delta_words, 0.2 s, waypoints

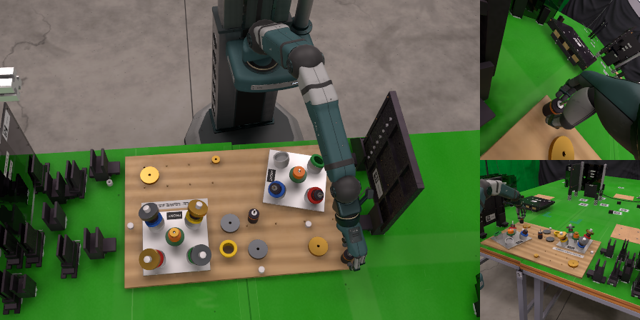R 391 1393 464, 0 100 -2, 31 -2 -95, 43, tips 15 17 124, 21 76 125, 4 76 125. Base. Camera 1448, 5 88 48, 100 -6 0

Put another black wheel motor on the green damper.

R right 0 tipaway 0 close 16t500509500i500492500m500491500 B501500500
